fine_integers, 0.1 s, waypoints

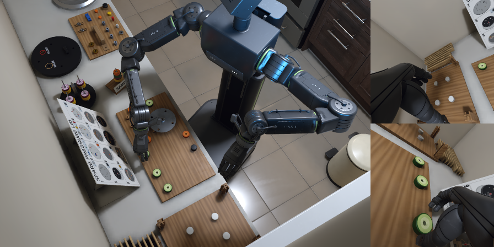R 576 -73 45, 0 0 -100, 78 63 0, 53, tips 13 6 105, 20 72 105, 5 72 105, -8 33 56, -17 33 50. L 482 279 316, 0 0 -100, -100 0 0, 81, tips 13 10 103, 18 -89 104, 3 -90 105, -11 -90 102, -24 -88 86. Base. Camera 969 443 1515, -37 -28 -88, -63 77 2
57646,-7308,4482,13524,28344,23,5314,1258,618,10468,2008,7172,10528,520,7213,10530,-799,3347,5551,-1750,3298,4980,48233,27906,31593,22212,-22200,-25,8060,1264,1034,10330,1774,-8906,10424,335,-8957,10524,-1054,-9009,10211,-2367,-8790,8573,0,0,0

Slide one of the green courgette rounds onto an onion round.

57592,-7366,3711,13525,28354,-25,4997,1258,818,10468,2008,6872,10528,520,6913,10530,-802,3351,5488,-1731,3300,4992,48237,27834,31607,22219,-22211,-27,8060,1264,1034,10330,1774,-8906,10424,335,-8956,10524,-1054,-9009,10211,-2367,-8790,8573,-10,-19,-9
